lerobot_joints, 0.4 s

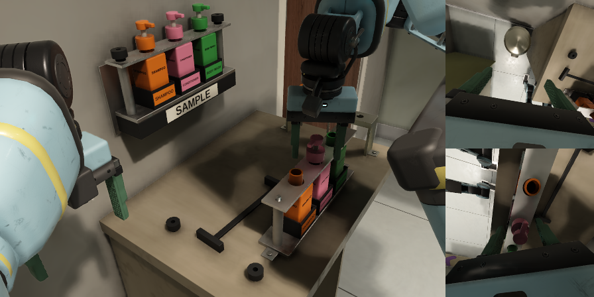R joints 137 29 -91 122 -76 88 -26, 389 -79 929, 0 0 -100, 88 47 0, 64. L joints 140 56 -93 99 102 -100 44, 518 322 978, 0 0 -100, 0 -100 0, 110. Torso joints 330. Base. Camera 162 465 1309, 54 -65 -54, -79 -61 -6
{"right_j1.pos": 137.2, "right_j2.pos": 29.1, "right_j3.pos": -91.4, "right_j4.pos": 121.8, "right_j5.pos": -75.9, "right_j6.pos": 88.2, "right_j7.pos": -25.5, "right_grip.pos": 58, "left_j1.pos": 140.0, "left_j2.pos": 55.5, "left_j3.pos": -92.8, "left_j4.pos": 98.6, "left_j5.pos": 101.8, "left_j6.pos": -100.2, "left_j7.pos": 43.9, "left_grip.pos": 100, "t1.pos": 329.8, "forward.pos": 0.0, "left.pos": 0.0, "turn_left.pos": 0.0}

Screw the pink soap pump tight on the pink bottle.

{"right_j1.pos": 141.9, "right_j2.pos": 28.8, "right_j3.pos": -96.2, "right_j4.pos": 121.7, "right_j5.pos": -73.6, "right_j6.pos": 84.0, "right_j7.pos": 23.0, "right_grip.pos": 58, "left_j1.pos": 140.2, "left_j2.pos": 55.5, "left_j3.pos": -92.7, "left_j4.pos": 98.6, "left_j5.pos": 101.9, "left_j6.pos": -100.3, "left_j7.pos": 43.9, "left_grip.pos": 100, "t1.pos": 329.1, "forward.pos": -0.1, "left.pos": -0.2, "turn_left.pos": 0.0}
